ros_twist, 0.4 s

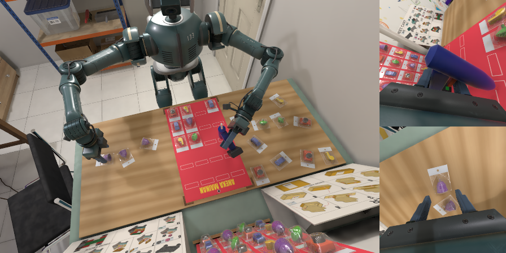R 529 -430 913, 0 2 -100, -99 14 0, 61. L 643 65 949, 56 -73 -38, -49 8 -87, 44. Base. Camera 941 -120 1661, -51 9 -86, 24 97 -5

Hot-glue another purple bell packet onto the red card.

right_twist: {linear: {x: 0.003, y: -0.001, z: -0.023}, angular: {x: -0.01, y: -0.02, z: 0.00}}
right_gripper: {position: 0.061}
left_twist: {linear: {x: -0.004, y: 0.000, z: 0.001}, angular: {x: 0.00, y: 0.00, z: 0.00}}
left_gripper: {position: 0.035}
cmd_vel: {linear: {x: 0.000, y: 0.000}, angular: {z: 0.000}}
